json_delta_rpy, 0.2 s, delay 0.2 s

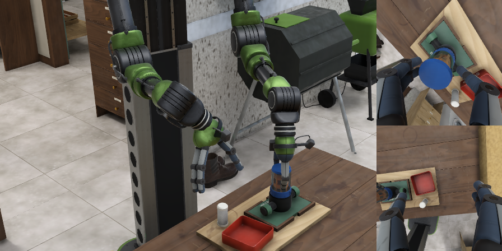R 650 -167 1058, 30 8 -95, 27 -96 0, 126, tips 0 -75 146, 12 74 147, -12 74 147. L 569 89 942, -21 11 -97, 85 -46 -24, 68, tips 0 43 146, 12 -42 147, -12 -42 147. Base. Camera 1780 -792 1844, -81 39 -44, 45 89 -4

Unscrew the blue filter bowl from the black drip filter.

{"left": {"position": {"x": -1.5, "y": -0.3, "z": 0.1}, "rotation": {"roll": 0.0, "pitch": 0.0, "yaw": -19.8}}}
